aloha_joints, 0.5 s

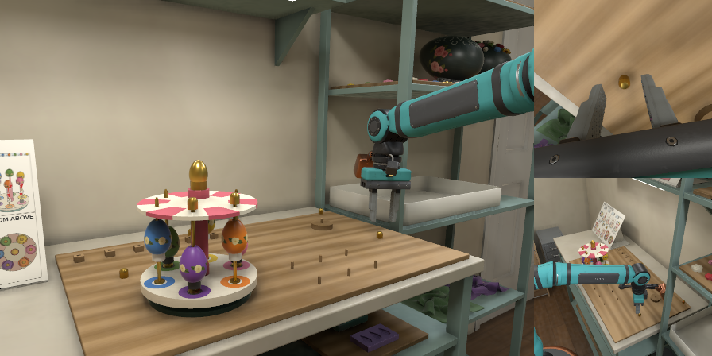R joints -9 -3 106 1 77 16, 609 87 73, -1 2 -100, 14 99 2, 40. Base. Camera -261 583 318, 96 -22 -16, -22 -98 1
[-0.149, -0.059, 1.854, 0.022, 1.350, 0.281, 0.36, 0.000, 0.000, 0.000]

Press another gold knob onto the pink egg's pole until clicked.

[-0.142, -0.023, 1.899, 0.022, 1.269, 0.272, 0.27, 0.000, 0.000, 0.000]
